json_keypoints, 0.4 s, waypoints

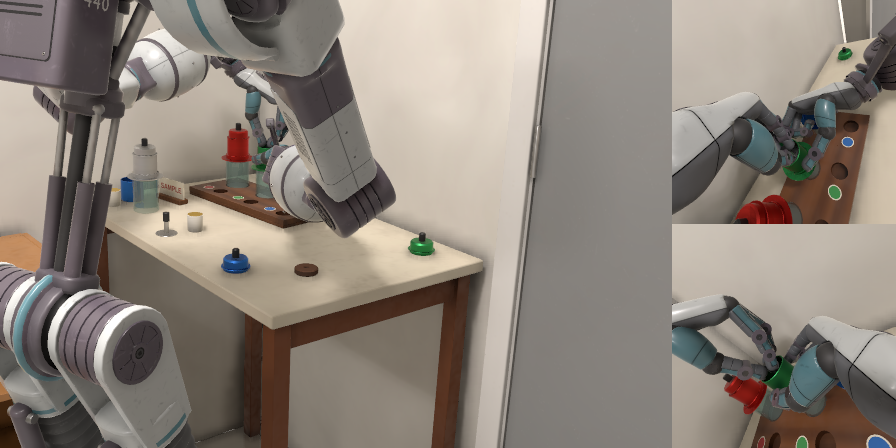R 826 321 113, 33 91 -25, 94 -35 -1, 30, tips 22 22 153, 22 90 155, 9 56 79. L 825 333 157, 0 0 -100, -55 84 0, 0, tips 22 -47 153, 34 -68 155, 8 -68 154. Base. Camera -804 -813 581, 82 48 -30, 51 -86 4
{"right": {"points": [786.2, 212.2, 143.0, 802.9, 330.0, 113.6, 849.8, 312.7, 113.4], "thumb": [22.1, 22.4, 153.2], "index": [22.5, 89.7, 154.7], "middle": [8.7, 55.9, 78.7]}, "left": {"points": [825.4, 332.5, 277.4, 819.8, 341.2, 157.4, 830.9, 324.1, 157.4], "thumb": [22.3, -47.2, 152.6], "index": [33.7, -67.7, 154.8], "middle": [8.2, -68.2, 153.7]}, "base": [0.0, 0.0, 0.000]}

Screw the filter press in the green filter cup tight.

{"right": {"points": [785.8, 211.7, 141.0, 809.8, 326.9, 111.4, 843.0, 314.5, 111.3], "thumb": [20.7, 35.8, 151.1], "index": [24.0, 75.7, 152.2], "middle": [8.7, 55.1, 78.6]}, "left": {"points": [828.5, 332.0, 277.4, 822.5, 340.5, 157.4, 833.7, 323.4, 157.4], "thumb": [22.3, -52.2, 150.6], "index": [32.7, -65.7, 152.8], "middle": [8.2, -68.2, 152.7]}, "base": [0.3, -0.3, 0.000]}
